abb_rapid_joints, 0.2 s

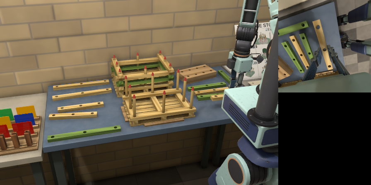R joints -5 28 -11 142 31 11 55, 326 -28 78, 1 1 -100, -100 1 -1, 23. Torso joints 398. Base. Camera -641 627 726, 84 -19 -51, -22 -97 -1
MoveAbsJ [-4.6,28.2,-11.0,142.0,30.6,11.1,55.2], vmax, fine, tool0;
g_MoveTo 23.3;
Set_torso [398.5];
Set_base [0.0,0.0,0.0];

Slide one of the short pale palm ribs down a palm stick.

MoveAbsJ [-17.8,19.9,-21.4,141.8,20.5,20.6,65.4], vmax, fine, tool0;
g_MoveTo 0.0;
